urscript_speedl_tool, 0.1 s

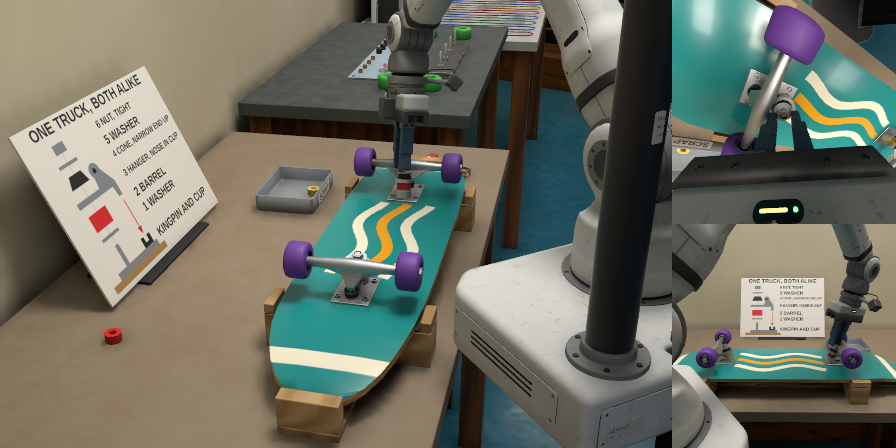R 103 531 1377, -7 97 -25, 27 -22 -94, 18. Base. Camera 1489, -1 43 90, 100 3 0

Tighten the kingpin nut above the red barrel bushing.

speedl(in_tool([0.000, 0.000, 0.000, 0.00, 0.00, 0.00]), a=5)
rq_move(190)
set_base([0.000, 0.000, 0.00])
